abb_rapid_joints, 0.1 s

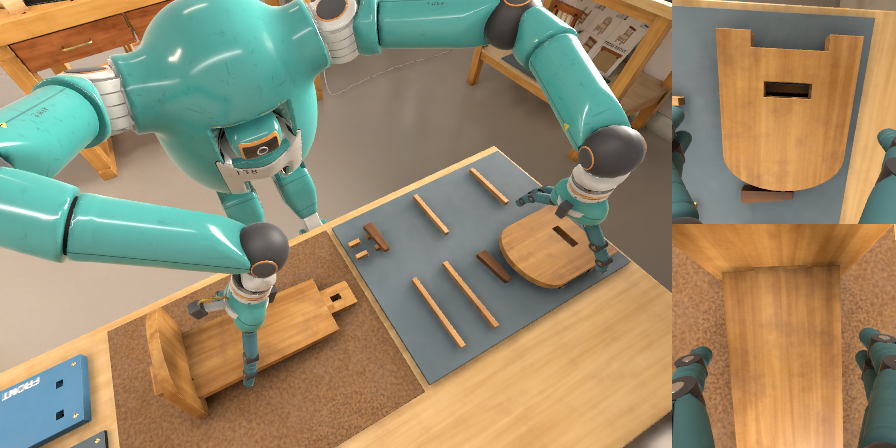R joints 132 49 -115 105 -81 83 75, 477 -191 856, 1 -46 -89, -100 -1 0, 126, tips 0 -77 144, 12 76 145, -12 77 145. L joints 102 76 -84 74 -89 83 21, 587 444 852, 0 18 -98, 100 0 0, 126, tips 0 92 134, 12 -92 135, -12 -91 136. Torso joints 400. Base. Camera 742 -77 1445, -54 21 -81, 45 89 -8
T_ROB_R: MoveAbsJ [132.2,48.8,-114.8,104.9,-81.1,83.2,75.2], vmax, fine, tool0;
T_ROB_R: g_MoveTo 126.1;
T_ROB_R: Set_thumb [0.0,-77.4,144.0];
T_ROB_R: Set_index [11.5,76.2,145.0];
T_ROB_R: Set_middle [-11.5,76.6,145.3];
T_ROB_L: MoveAbsJ [102.3,76.4,-84.1,73.7,-89.3,82.7,20.7], vmax, fine, tool0;
T_ROB_L: g_MoveTo 126.1;
T_ROB_L: Set_thumb [0.0,92.2,133.6];
T_ROB_L: Set_index [11.5,-91.7,134.9];
T_ROB_L: Set_middle [-11.5,-90.9,135.6];
Set_torso [400.5];
Set_base [0.0,0.0,0.0];

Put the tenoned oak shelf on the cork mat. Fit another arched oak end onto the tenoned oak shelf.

T_ROB_R: MoveAbsJ [130.7,49.1,-115.5,105.3,-82.9,81.9,75.3], vmax, fine, tool0;
T_ROB_R: Set_thumb [0.0,-77.5,144.0];
T_ROB_R: Set_index [11.5,76.3,145.0];
T_ROB_R: Set_middle [-11.5,76.4,144.8];
T_ROB_L: MoveAbsJ [100.4,74.6,-84.3,72.6,-90.1,80.5,21.3], vmax, fine, tool0;
T_ROB_L: Set_thumb [0.0,92.4,134.0];
T_ROB_L: Set_index [11.5,-91.8,134.8];
T_ROB_L: Set_middle [-11.5,-91.0,135.5];
Set_base [0.0,0.1,0.0];
